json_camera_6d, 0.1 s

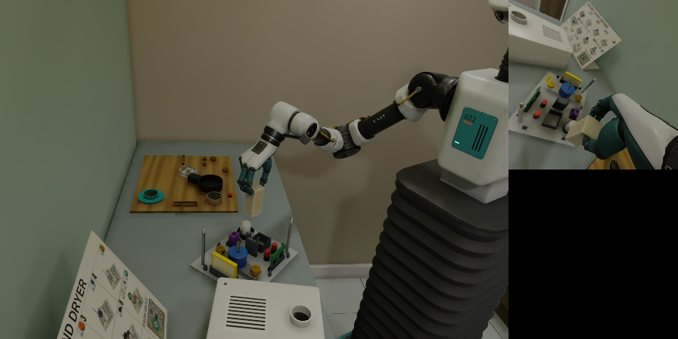R 3 53 1138, -9 87 48, -74 26 -62, 32, tips 15 23 124, 23 70 125, 6 71 125, -10 43 56, -22 42 50. Base. Camera 761, 8 -87 -48
{"arm": {"position": [0.003, 0.053, 1.138], "rotation": [0.668, 0.407, -0.623, -0.739, 0.264, -0.620], "gripper": 0.032, "thumb": [0.015, 0.023, 0.124], "index": [0.023, 0.070, 0.125], "middle": [0.006, 0.071, 0.125], "ring": [-0.010, 0.043, 0.056], "little": [-0.022, 0.042, 0.050]}, "base": [0.000, 0.000, 0.000]}

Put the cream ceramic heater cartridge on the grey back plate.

{"arm": {"position": [0.022, 0.079, 1.101], "rotation": [0.776, 0.352, -0.523, -0.626, 0.329, -0.707], "gripper": 0.018, "thumb": [0.018, 0.051, 0.115], "index": [0.022, 0.056, 0.121], "middle": [0.005, 0.057, 0.120], "ring": [-0.010, 0.043, 0.056], "little": [-0.021, 0.041, 0.051]}, "base": [0.000, 0.000, 0.000]}
